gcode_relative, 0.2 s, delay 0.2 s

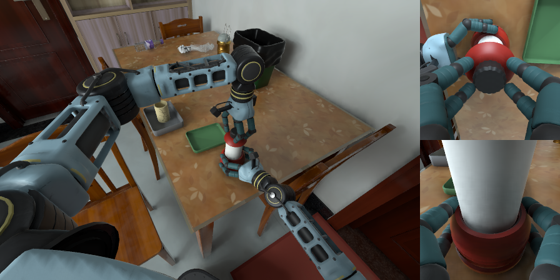R 526 139 36, 51 83 -24, 85 -52 0, 66, tips 20 -40 131, 19 42 131, -19 50 131, -19 -50 131. L 526 137 163, 0 -1 -100, 60 80 0, 37, tips 19 27 131, 19 -27 131, -19 -27 131, -19 27 131. Base. Head 26 48. Camera 124 35 577, 60 29 -74, 44 -90 0

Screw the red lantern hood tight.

T1 G91 G1 X0.0 Y0.0 Z0.0 A0.0 B0.0 C0.0 S51.5
T2 G91 G1 X0.0 Y0.0 Z0.0 A0.3 B-0.1 C23.6 S37.7
